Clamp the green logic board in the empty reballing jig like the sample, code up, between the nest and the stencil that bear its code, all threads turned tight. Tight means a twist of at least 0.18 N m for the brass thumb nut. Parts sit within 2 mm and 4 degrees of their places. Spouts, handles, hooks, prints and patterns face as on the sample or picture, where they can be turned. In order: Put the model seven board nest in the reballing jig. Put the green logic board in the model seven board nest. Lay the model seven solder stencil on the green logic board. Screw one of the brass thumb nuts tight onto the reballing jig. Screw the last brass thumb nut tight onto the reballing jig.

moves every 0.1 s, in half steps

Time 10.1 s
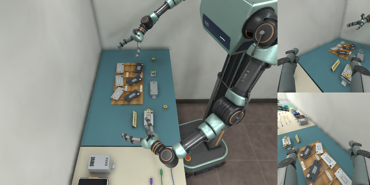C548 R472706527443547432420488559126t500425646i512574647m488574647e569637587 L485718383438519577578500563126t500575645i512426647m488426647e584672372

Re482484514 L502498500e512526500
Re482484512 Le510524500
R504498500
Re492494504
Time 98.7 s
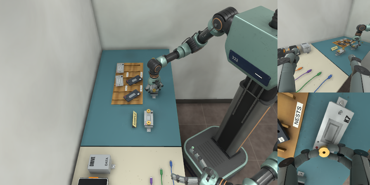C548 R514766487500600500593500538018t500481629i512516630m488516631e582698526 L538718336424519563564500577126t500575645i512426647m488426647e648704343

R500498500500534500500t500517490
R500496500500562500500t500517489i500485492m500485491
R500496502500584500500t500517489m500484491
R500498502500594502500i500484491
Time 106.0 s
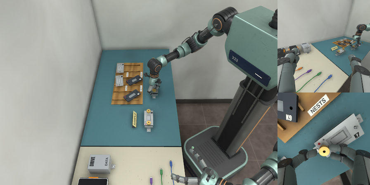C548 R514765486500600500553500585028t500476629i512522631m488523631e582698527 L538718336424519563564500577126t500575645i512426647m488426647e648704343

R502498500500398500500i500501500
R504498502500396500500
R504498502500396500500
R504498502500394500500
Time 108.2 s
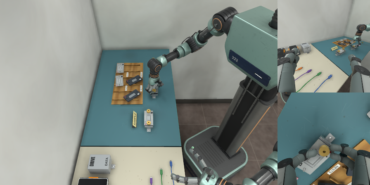C548 R514765487500600500426500433029t500476629i512523630m488522630e582697527 L538718336424519563564500577126t500575645i512426647m488426647e648704343

R502500500
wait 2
R502498500500502500500t500505500i500495500m500495500
hold
R502498500500502500500t500505500i500495500
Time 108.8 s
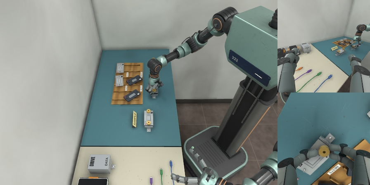C548 R514765487500600500426500433023t500479629i512520631m488519630e582698527 L538718336424519563564500577126t500575645i512426647m488426647e648704343

R502498500500502500500t500503500i500495500m500495500
R502498500500504502500t500498500i500495500m500495500
R500498500500508502500t500501498i500498499m500498499
R502500502500518500500t500510494i500492496m500492496
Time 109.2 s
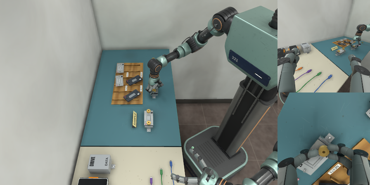C548 R514765487500600500424500436020t500479630i512516631m488516631e582698527 L538718336424519563564500577126t500575645i512426647m488426647e648704343

R502500502500534500500t500518489i500488492m500487492
R502498502500562500500t500519488i500485491m500485491
R502498502500584500500t500519489i500484491m500483491
R502498502500596500500m500482490
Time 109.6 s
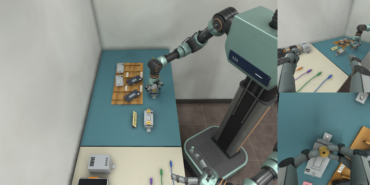C548 R514765486500600500405500469017t500482628i512515630m488518631e582698527 L538718336424518563564500577126t500575645i512426647m488426647e649704343

R500498504500600500500
R500498506500604500500m500480488
R500498508502602498500i500489493m500479488
R502498510502602498500
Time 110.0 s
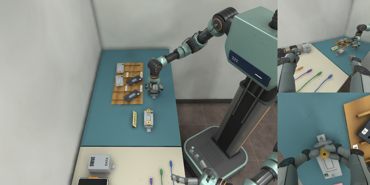C548 R514765485500600499407500537013t500483629i512508628m488519632e582698526 L538718335424519563564500577126t500575645i512426647m488426647e649704343

R504498510500596500500t500520488i500493496m500475486
R506500510500564500500t500520487i500498500
Rt500520487i500499501m500473484
Rt500521486m500471483
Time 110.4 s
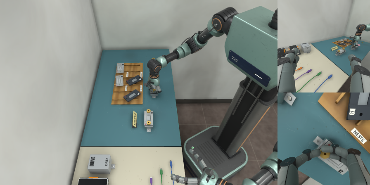C548 R513765485500600499432500574010t500484630i512503626m488520633e582698526 L538718336424519563564500577126t500575645i512426647m488426647e649704343

hold
Rt500516490i500500501m500478488
R506502512t500505497i500499500m500491497
Rt500499500i500501500m500500499
R506502512502502500500t500497500i500502500m500502500
Rt500496500i500504500m500504500
Rt500496500i500506501m500504500
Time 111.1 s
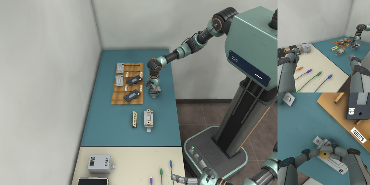C548 R513765485500600500433500574014t500481630i512502625m488523633e582698526 L538718336424519563564500577126t500575645i512426647m488426647e649704343

Rt500489499i500523503m500510498
Rt500492499i500527504m500505498
Ri500530504m500501498
Rt500499500i500524503
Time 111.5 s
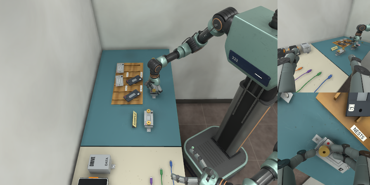C548 R514765487500600500433500575038t500473629i512528629m488528631e582698527 L538718336424519563564500577126t500575645i512426647m488426647e649704343

Ri500505502
Ri500496501
Ri500492501m500499500
Ri500494500
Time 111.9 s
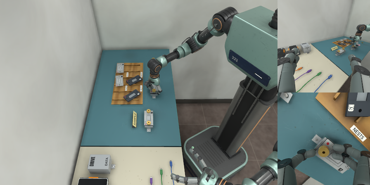C548 R514765486500600500433500575037t500473629i512528630m488526631e582698527 L538718336424519563564500577126t500575645i512426647m488426647e648704343

R502494502
R502480504500498500500
R500464510500492502500
R493456526504474506500
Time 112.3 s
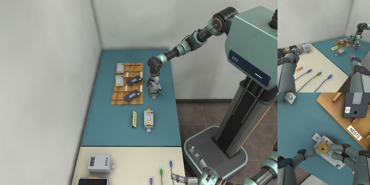C548 R514761488499600500430499572036t500473629i512526630m488526631e581696529 L538718336424519563564500577126t500575645i512426647m488426647e648704343

R485458544506454512500
R479470555510444514500
R479480559512440514500
R477488559514438514500
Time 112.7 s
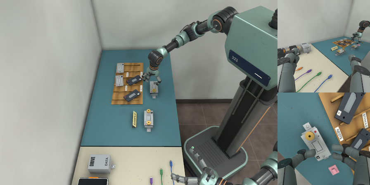C548 R509755499488599506408487538036t500473629i512526630m488526631e579685541 L538718336424519563564500577126t500575645i512426647m488426647e648704343

R479492559516440512500
R477496561518438512500
R479498559520440510500
R479498561522440509500
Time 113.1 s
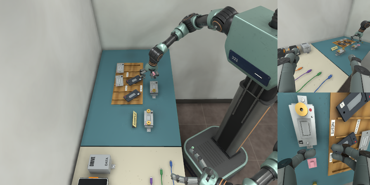C548 R504755511477597511403478493036t500473629i512526630m488526631e577673549 L538718336424519563564500577126t500575645i512426647m488426647e648704343

R479498561522442509500
R477498561524442509500
R477498561526442507500
R479498561528444507500
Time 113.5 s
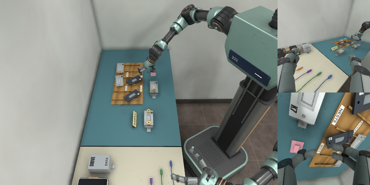C548 R498755524466593516416478451036t500473629i512526630m488526631e574661554 L538718336424519563564500577126t500575645i512426647m488426647e648704343

R479498559526448505500
R481498554520464504500
R483498544512482502500
R491498526506492502500
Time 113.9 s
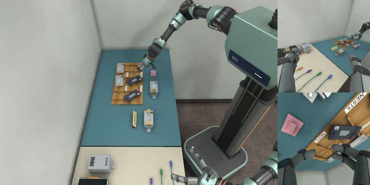C548 R494755534460590519430484431036t500473629i512526630m488526631e571654555 L538718336424519563564500577126t500575645i512426647m488426647e648704343

hold
R504496500500500500500
hold
hold
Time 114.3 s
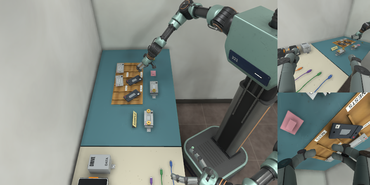C548 R494755535460590519430484430036t500473629i512526630m488526631e571653555 L538718336424519563564500577126t500575645i512426647m488426647e648704343

hold
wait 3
R504496500
hold
hold
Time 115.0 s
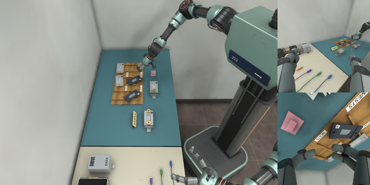C548 R494755535460590519430484430036t500473629i512526630m488526631e571653555 L538718336424519563564500577126t500575645i512426647m488426647e648704343

hold
B500499495
B499497482
B497495463
B495493446
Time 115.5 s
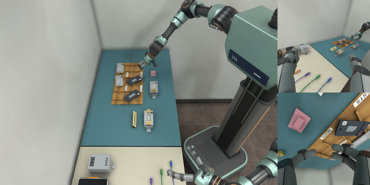C548 R499755542461590521427484434036t500473629i512526630m488526631e576653560 L533718342428518566568500574126t500575645i512426647m488426647e644704344

B494491437
B494491438
B495492445
B496494458
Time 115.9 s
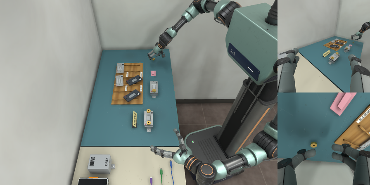C548 R520755571465590527417484447036t500473629i512526630m488526631e599652574 L518718368440519578579500561126t500575645i512426647m488426647e628704350

B499497478
hold
hold
hold
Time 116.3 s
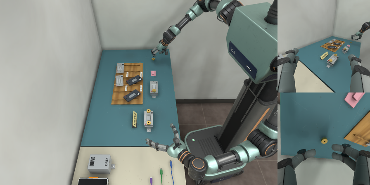C548 R524755576466590529415484451036t500473629i512526630m488526631e604653577 L515718373443519580582500558126t500575645i512426647m488426647e624704352

hold
hold
R496504508498500496500
R488512510494500492500
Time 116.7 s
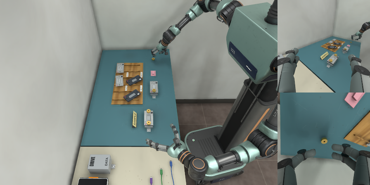C548 R524755577467590529414484451036t500473629i512526630m488526631e605654576 L516718373443519580582500558126t500575645i512426647m488426647e624704352

R484520512486500484500
R482524514481500478500
R478526517479500474500
R478528517477500475500
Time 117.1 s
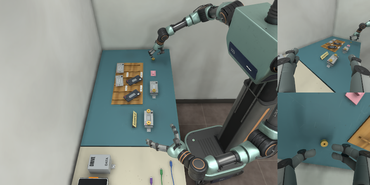C548 R520761580480596518412491453036t500473629i512526630m488526631e604670570 L516718373443519580582500558126t500575645i512426647m488426647e624704352

R480528514477500475500 L502498498
R482530510479500476500
R488532506484500480500
R494536502490500486500
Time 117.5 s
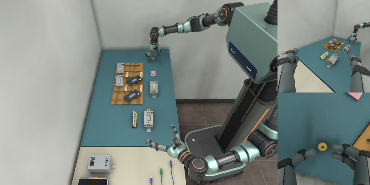C548 R517768582497600502411498454036t500473629i512526630m488526631e590682558 L515718373443519580582500558126t500575645i512426647m488426647e624704352

R498530502496500494500
R502522500
R504510502
hold
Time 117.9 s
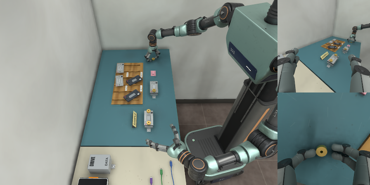C548 R516773582500600500411500454036t500473629i512526630m488526631e584684553 L515718373443519580582500558126t500575645i512426647m488426647e624704352

R502498500
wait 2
R502498500
Rt500502500i500496500m500496500
R506498502t500510500i500488500m500488500
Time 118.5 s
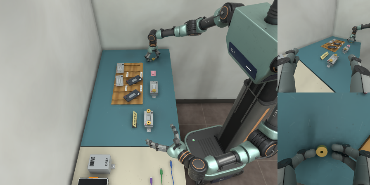C548 R516773582500600500411500454035t500473629i512525630m488525631e584684553 L515718373443519580582500558126t500575645i512426647m488426647e624704352

R508496502t500510500m500488500
R508496502t500510500i500490500m500493500
Rt500498500i500500499m500495500
Rt500497498i500498498m500499498
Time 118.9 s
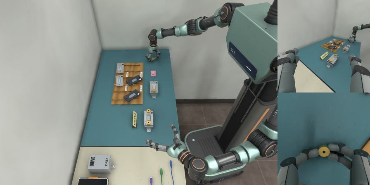C548 R517773583500600500411500454018t500481631i512518632m488516631e585684553 L515718373443519580582500558126t500575645i512426647m488426647e624704352

Rt500501496i500495496m500497497
Ri500495498m500498498
Rt500503499i500496500m500498500
Rt500503500m500498500
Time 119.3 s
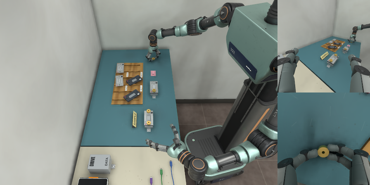C548 R517773583500600500411500454018t500479628i512516630m488514629e585684553 L515718373443519580582500558126t500575645i512426647m488426647e624704352

Ri500496499m500497499
Rt500505499i500495498m500496499
hold
R502494500t500506498i500494498m500496499
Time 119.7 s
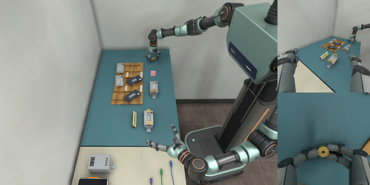C548 R517773583500600500411500454017t500480629i512516631m488513630e585684553 L515718373443519580582500558126t500575645i512426647m488426647e624704352

R502482500500498500500
R502466498500496502500
R504448488506488506500
R503438474510474512500
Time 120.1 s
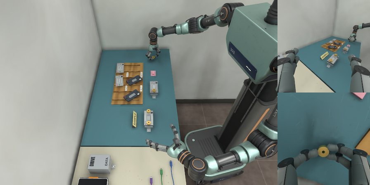C548 R517768582498600502413499451017t500480629i512516631m488513630e590682558 L515718373443519580582500558126t500575645i512426647m488426647e624704352

R503444458518456518500
R505456446524440519500t500506497i500492496m500495497
R502468434529432521500t500507497m500494497
R500476430530428519500t500508497
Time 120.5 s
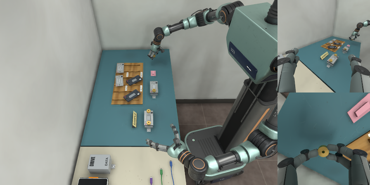C548 R517758572482597514438500421016t500480629i512515631m488512630e602674567 L516718373443519580582500558126t500575645i512426647m488426647e624704352

R500484426532426517500
R500488428532426513500
R500490426528424503500
R500492426526424495500
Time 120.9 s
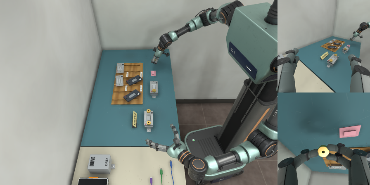C548 R516756558464591521486517402016t500480630i512515631m488512630e609675567 L515718373443519580582500558126t500575645i512426647m488426647e624704352

R498494424526424489500
R496496424524422487500
R496498426522422485500
R498498426522422483500
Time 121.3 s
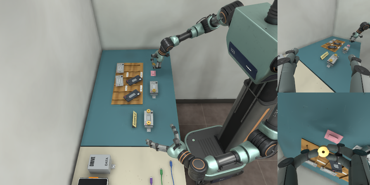C548 R515756542462591516540532414016t500480630i512515631m488512630e611685560 L515718373443519580582500558126t500575645i512426647m488426647e624704352

R498496426517422478500
R496496430511424470500
R494496432507424464500t500507497m500496499
R492498432505426464500t500507496i500492496m500495498
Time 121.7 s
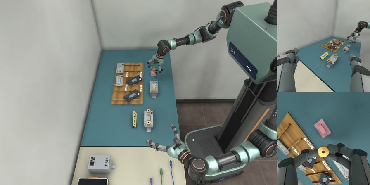C548 R514755527474596506584525452016t500480630i512515631m488512630e605696548 L516718373443519580582500558126t500575645i512426647m488426647e624704352

R494498432503430466500
R496498434501434468500
R497504438499448474500
R497514446500464482500
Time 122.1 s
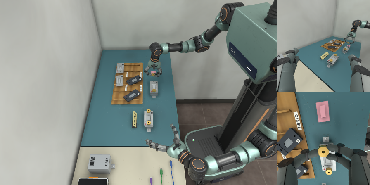C548 R513756514495600500600505494016t500480629i512515631m488512630e594703531 L515718373443519580582500558126t500575645i512426647m488426647e624704352

R499520464500480490500t500506498m500496498
R502520484t500505498i500493497
R504520498
R504518502
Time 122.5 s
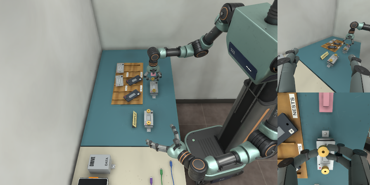C548 R513761509500600500600500503016t500480630i512515631m488512630e591705524 L515718373443519580582500558126t500575645i512426647m488426647e624704352

R502510502
R502504500
hold
hold
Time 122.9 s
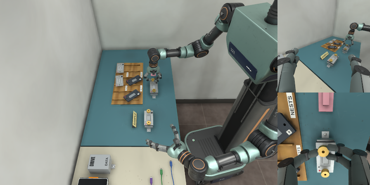C548 R513762509500600500600500503016t500480630i512515631m488512630e592706524 L515718373443519580582500558126t500575645i512426647m488426647e624704352

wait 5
R500498502
hold
hold
hold
